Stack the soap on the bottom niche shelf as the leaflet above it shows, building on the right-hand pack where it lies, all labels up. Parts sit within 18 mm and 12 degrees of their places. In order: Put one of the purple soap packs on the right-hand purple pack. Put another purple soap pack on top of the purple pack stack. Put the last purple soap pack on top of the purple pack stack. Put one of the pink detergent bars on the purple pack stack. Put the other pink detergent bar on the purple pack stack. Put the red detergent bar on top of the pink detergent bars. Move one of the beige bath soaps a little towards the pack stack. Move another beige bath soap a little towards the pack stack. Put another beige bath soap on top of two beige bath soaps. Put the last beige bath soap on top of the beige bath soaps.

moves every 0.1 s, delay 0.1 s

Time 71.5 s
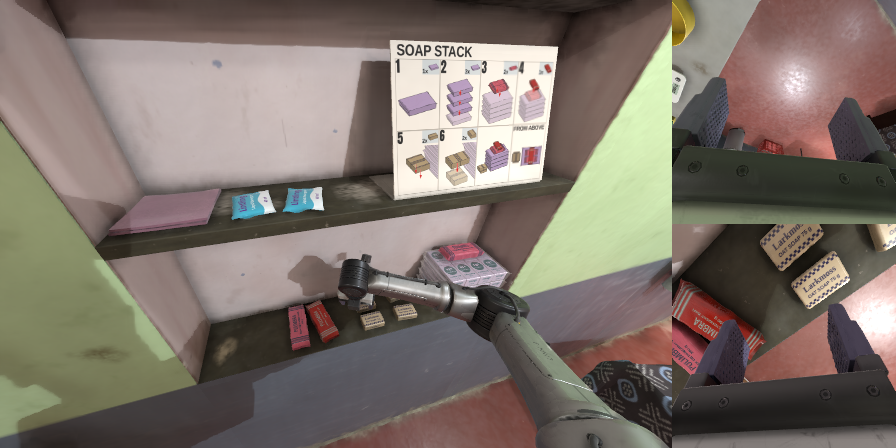C533 R510648360509593535599496485074e583615328 L373580221500600500574500567094e398531144 E458533

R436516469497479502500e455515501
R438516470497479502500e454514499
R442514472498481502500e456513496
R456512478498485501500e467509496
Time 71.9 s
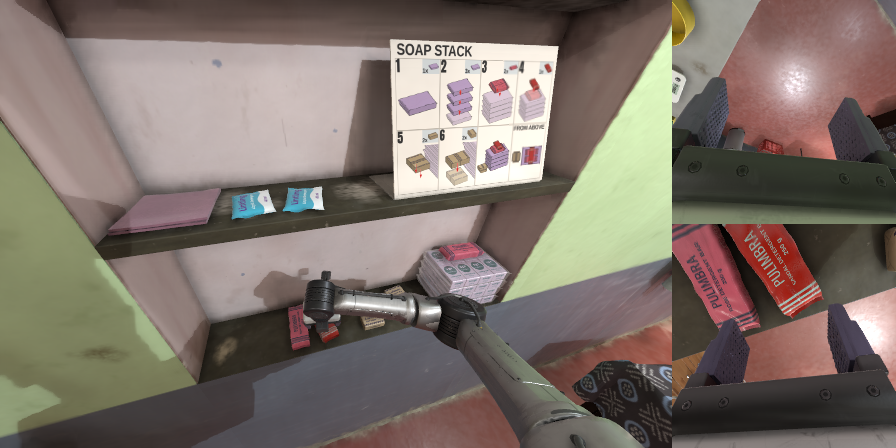C533 R484655348497595532599498515074e564621327 L373579221500600500574500567094e398530144 E458533

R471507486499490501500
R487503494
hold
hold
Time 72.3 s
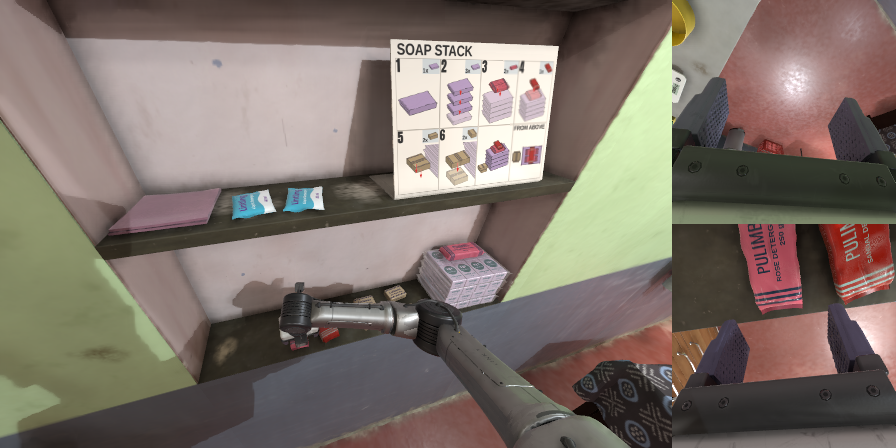C533 R473657343492595530596500527074e558622326 L373579221500600500574500567094e398530144 E458533

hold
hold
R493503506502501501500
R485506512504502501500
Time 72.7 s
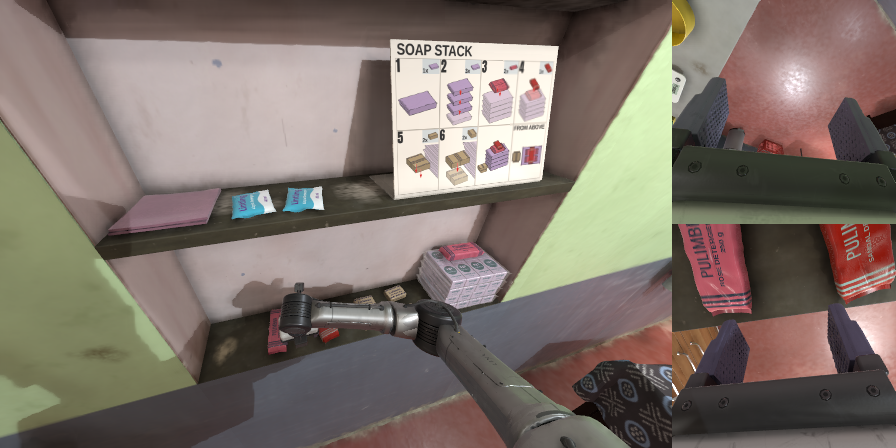C533 R473657343492595530596500527074e557622326 L373579221500600500574500567094e398530144 E458533

R474510520508504502500
R467512526510505502500
R465514528511505503500
R468513526510504502500
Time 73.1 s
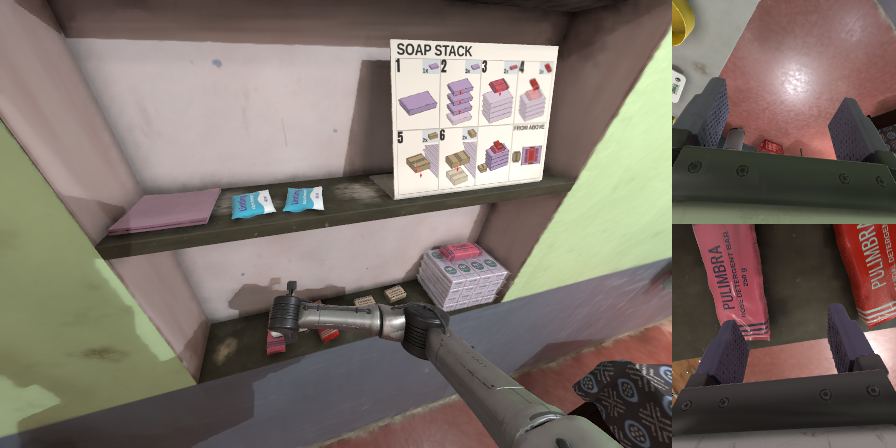C533 R462662352492591541598499521074e545624324 L373579221500600500574500567094e398530144 E458533

R479515518508503502500
R489517510
R497522503502501501500
R499523501e497505496
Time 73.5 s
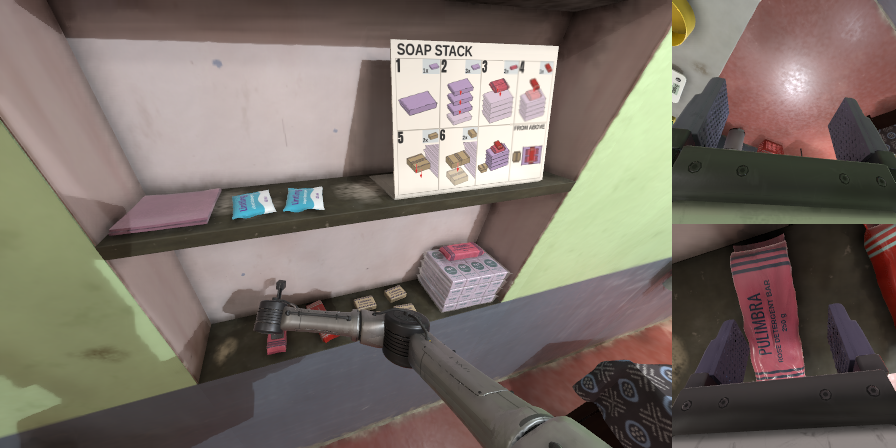C533 R454668358491587549598500517073e539625321 L373579221500600500574500567094e398530144 E458533

R501524500
R505528500500500497469
R510527501500501495500
hold
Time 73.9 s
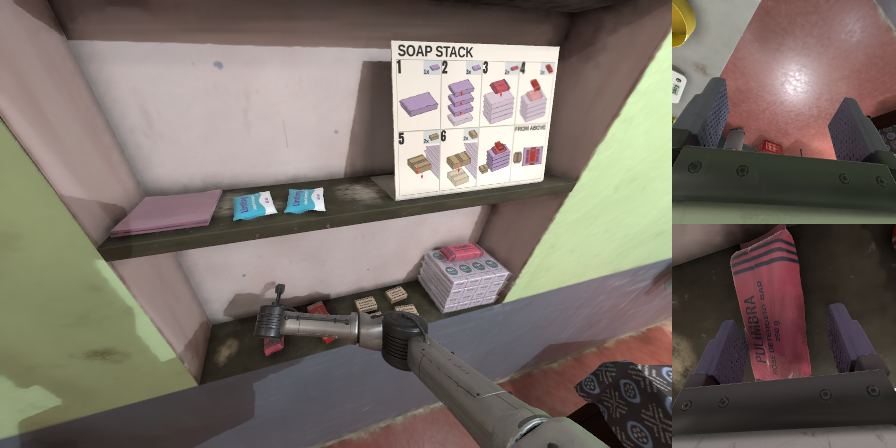C533 R452672358487587549598504518074e539627320 L372579222500600500574500567094e398531144 E458533

hold
hold
hold
hold
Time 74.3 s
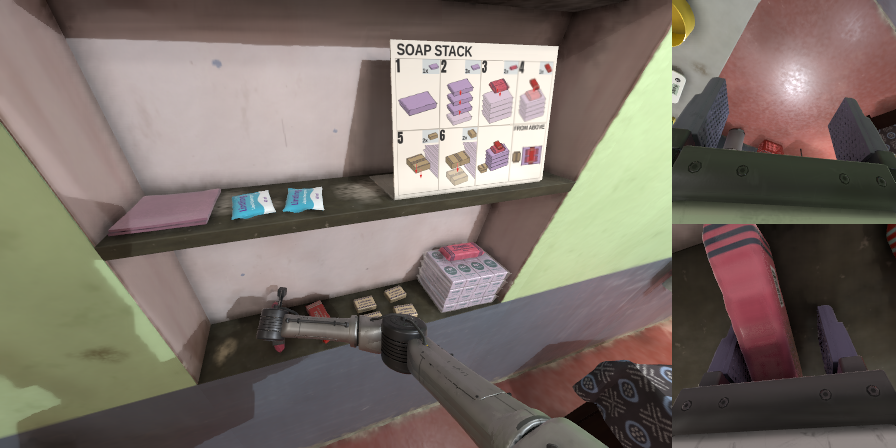C533 R454675358491587549598501517048e538627320 L373579221500600500574500567094e398531144 E458533

hold
hold
hold
R501493499
R501482497
